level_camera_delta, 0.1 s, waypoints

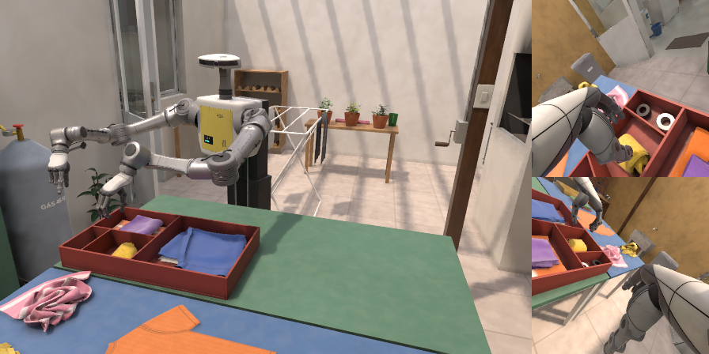R -840 597 1466, 2 99 -10, 18 -11 -98, 68, tips 9 -7 134, 16 109 135, 7 47 80, -11 44 71. L -558 609 1271, -1 100 0, 61 1 79, 51, tips 13 -18 134, 25 -84 135, 7 -84 135, -12 -85 131. Base. Camera 1595, 1 34 94, 100 -2 0

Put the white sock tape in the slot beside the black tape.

R500500501500501500502t500499500i500501500m500500499r500500499 L518493499500500500504t499503500i500498500m500498500r500498500 B500499500
